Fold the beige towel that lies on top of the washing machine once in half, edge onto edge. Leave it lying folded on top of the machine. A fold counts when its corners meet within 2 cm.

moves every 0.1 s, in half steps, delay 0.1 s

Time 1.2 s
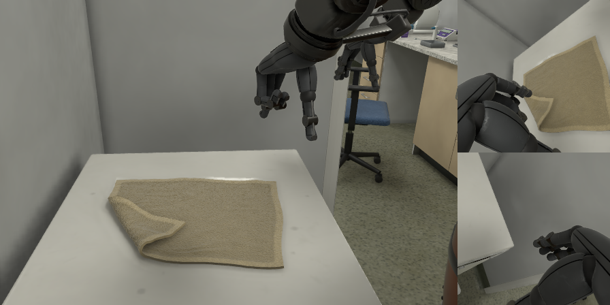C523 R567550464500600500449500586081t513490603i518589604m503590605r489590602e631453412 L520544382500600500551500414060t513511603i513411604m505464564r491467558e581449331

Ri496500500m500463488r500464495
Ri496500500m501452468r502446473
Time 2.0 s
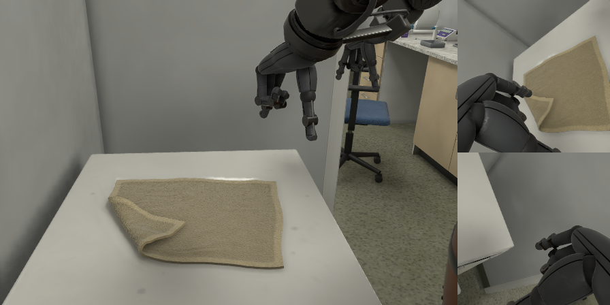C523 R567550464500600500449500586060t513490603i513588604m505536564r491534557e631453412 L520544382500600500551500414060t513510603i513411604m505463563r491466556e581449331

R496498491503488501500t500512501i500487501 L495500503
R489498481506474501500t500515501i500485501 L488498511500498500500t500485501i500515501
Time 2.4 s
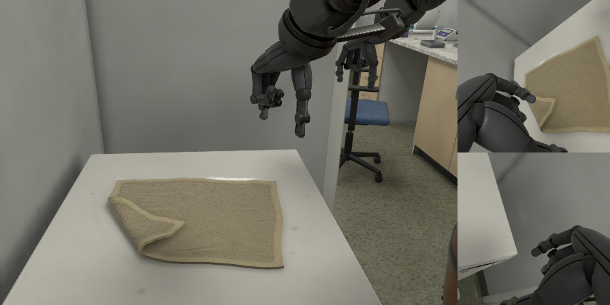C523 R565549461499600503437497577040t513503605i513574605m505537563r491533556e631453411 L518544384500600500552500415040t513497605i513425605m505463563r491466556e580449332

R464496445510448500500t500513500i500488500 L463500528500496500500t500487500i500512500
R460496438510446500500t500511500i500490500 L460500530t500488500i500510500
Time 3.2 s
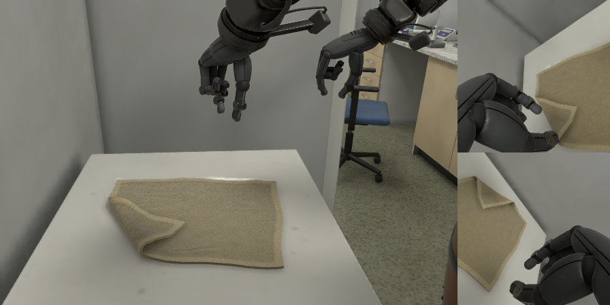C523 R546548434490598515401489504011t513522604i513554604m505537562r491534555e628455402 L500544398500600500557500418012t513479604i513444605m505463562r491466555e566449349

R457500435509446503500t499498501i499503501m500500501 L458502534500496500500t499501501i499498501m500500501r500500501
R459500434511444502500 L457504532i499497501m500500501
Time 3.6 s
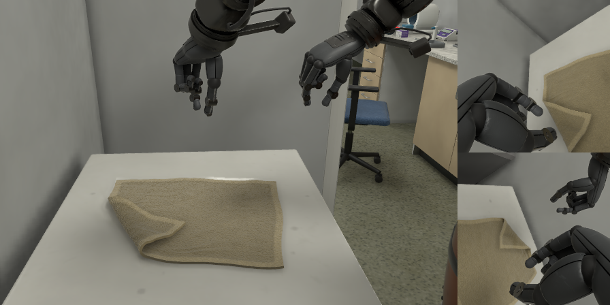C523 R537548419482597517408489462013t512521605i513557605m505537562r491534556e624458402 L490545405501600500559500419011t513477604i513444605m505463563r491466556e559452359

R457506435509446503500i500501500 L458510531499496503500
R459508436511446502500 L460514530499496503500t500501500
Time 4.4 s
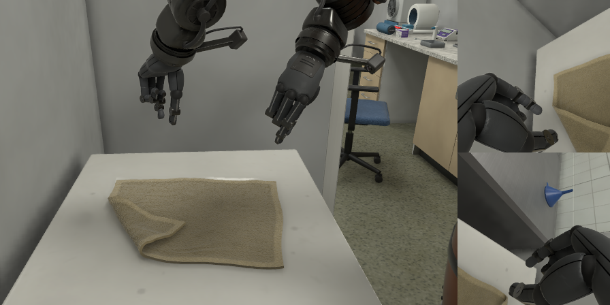C523 R521553396469594511464499407014t512520605i513558605m505537563r491534556e608473400 L476553416501600500563500422013t512479605i513442606m505463563r491466556e548461375

R497512495503484501500 L500510500500498500500
R499508498501492502500
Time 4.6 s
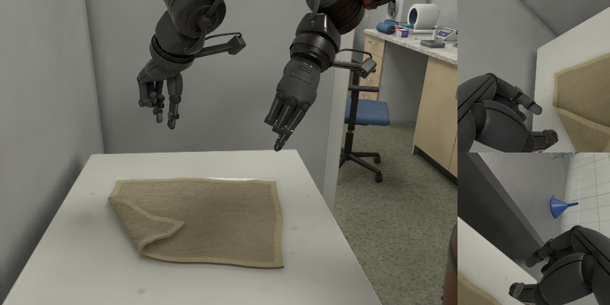C523 R520555395467594509473500404014t512520605i513558605m505537563r491534556e606476401 L476555416500600500564500423013t512479605i513442606m505463563r491466556e547462375

R500502500500498500500
hold
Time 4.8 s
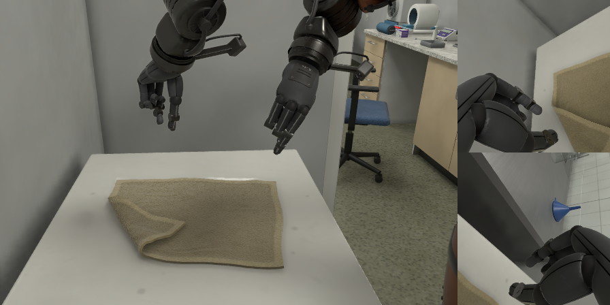C523 R520556395467594509475500403014t512520605i513558605m505537563r491534556e605477402 L476555416500600500564500423013t512479605i513442606m505463563r491466556e546462375

R500498500500500500500
hold
R502504499e500504493 L500504500
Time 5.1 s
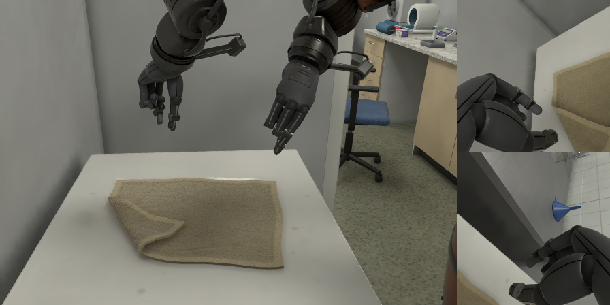C523 R520556395467594509475500403014t512520605i513558605m505537563r491534556e605478402 L476555416500600500564500423013t512479605i513442606m505463563r491466556e546462375

R502514499e500514493 L500514500e499514503
R500526500e499528498 L500526500e501526502
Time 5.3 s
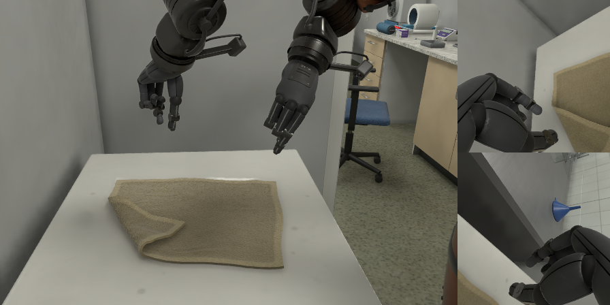C523 R520556395467594509475500403014t512520605i513558605m505537563r491534556e605478401 L476555416500600500564500423013t512479605i513442606m505463563r491466556e546462375

R499538503e500538500 L500536500e500536500
R501548502e498544501 L500546500e497542499
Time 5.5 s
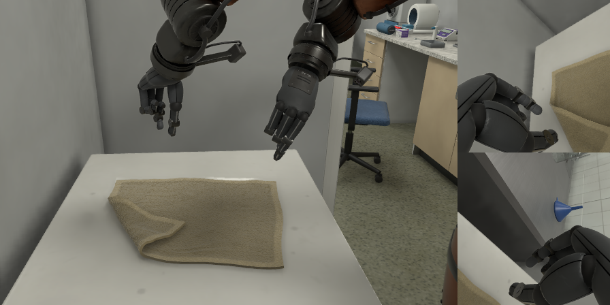C523 R520559395467594509475500403014t512520605i513558605m505537563r491534556e605481401 L476558416500600500564500423013t512479605i513442606m505463563r491466556e546465375

R502550499e498544501 L502550499e496544501
R500542500e498542501 L502544499e498542501
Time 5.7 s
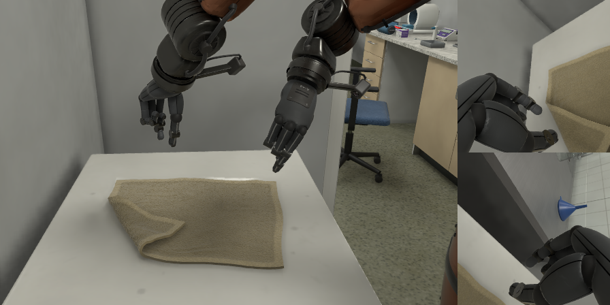C523 R520566395467594509475500403014t512520605i513558605m505537563r491534556e605488401 L476565416500600500564500423013t512479605i513442606m505463563r491466556e546473376

R500538500e500540500 L501538502e500540500
R500538500e500540500 L501538502e500540500
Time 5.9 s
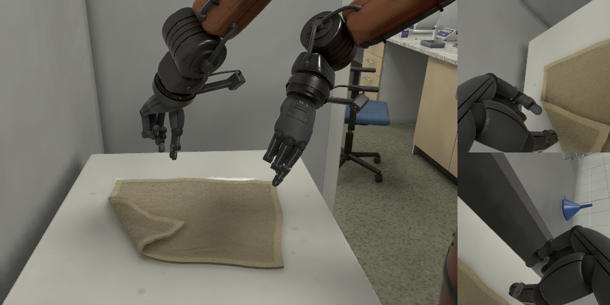C523 R520570395467594509475500403014t512520605i513558605m505537563r491534556e604490401 L476569416500600500564500423013t512479605i513442606m505463563r491466556e546475376

R502538499e500540500 L500538500e500540500
R500538500e500540500 L500538500e502540499
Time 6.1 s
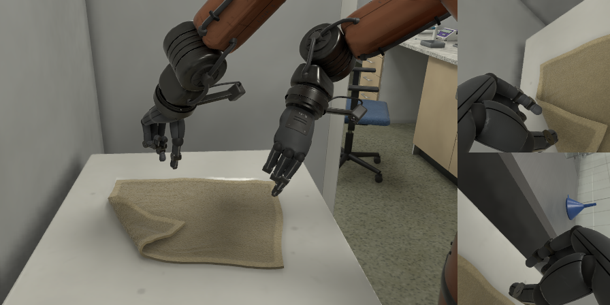C523 R520574395467594509475500403014t512520605i513558605m505537563r491534556e604495401 L476573416500600500564500423013t512479605i513442606m505463563r491466556e546479376

R500540500e500540500 L500540500e500540500
R500538500e500540500 L502538499e500538500
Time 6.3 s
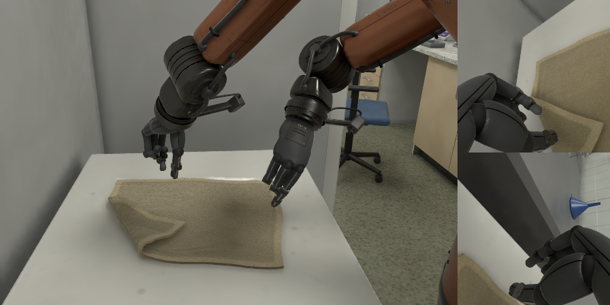C523 R520580395467594509475500403014t512520605i513558605m505537563r491534556e604502401 L476579416500600500564500423013t512479605i513442606m505463563r491466556e546486376

R502536499e500538500 L502536499e502538499
R502538499e500540500 L500538500e500540500
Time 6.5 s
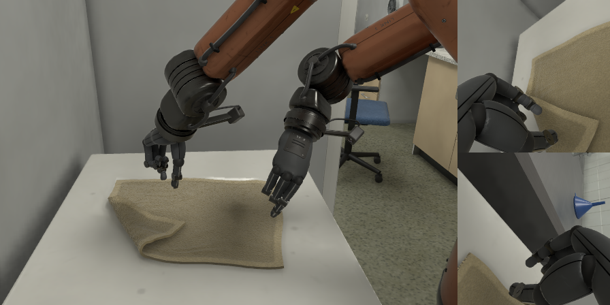C523 R520583395467594509475500403014t512520605i513558605m505537563r491534556e604504401 L476582416500600500564500423013t512479605i513442606m505463563r491466556e546488376

R500538500e500540500 L500538500e500540500
R500532500e502538499 L500532500e504536499
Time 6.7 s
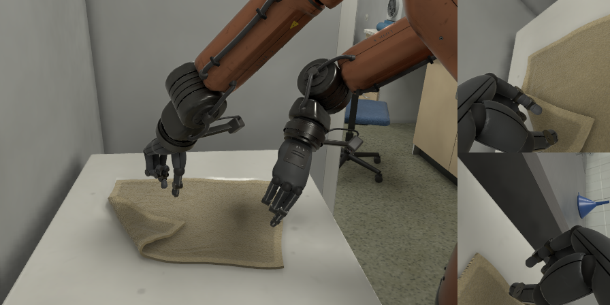C523 R520589395467594509475500403014t512520605i513558605m505537563r491534556e605511401 L476588416500600500564500423013t512479605i513442606m505463563r491466556e546495375

R500520500e503528498 L500518500e507526500
L502506499
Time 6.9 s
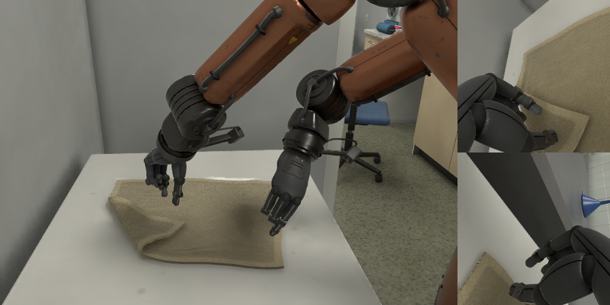C523 R520592395467594509475500403014t512520605i513558605m505537563r491534556e605513401 L476590416500600500564500423013t512479605i513442606m505463563r491466556e546497375

hold
hold
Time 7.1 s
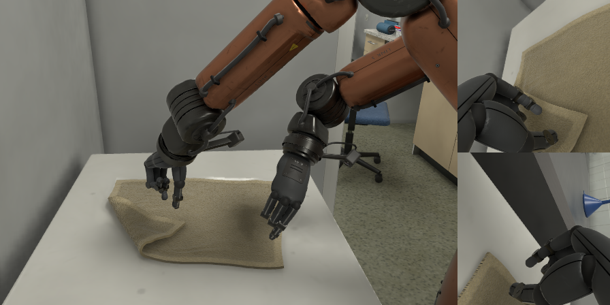C523 R520592395467594509475500403014t512520605i513558605m505537563r491534556e605514401 L476591416500600500564500423013t512479605i513442606m505463563r491466556e547498375

hold
hold
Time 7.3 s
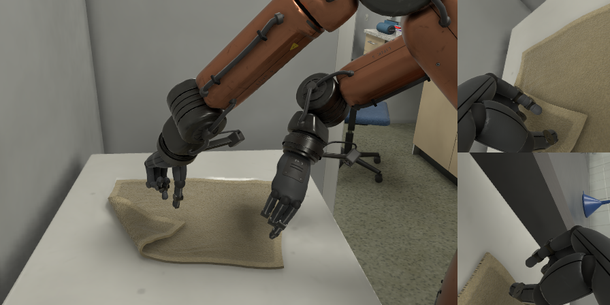C523 R520592395467594509475500403014t512520605i513558605m505537563r491534556e605514401 L476591416500600500564500423013t512479605i513442606m505463563r491466556e546498375

R503504501 L500504500
R504518502 L502518499500498500500
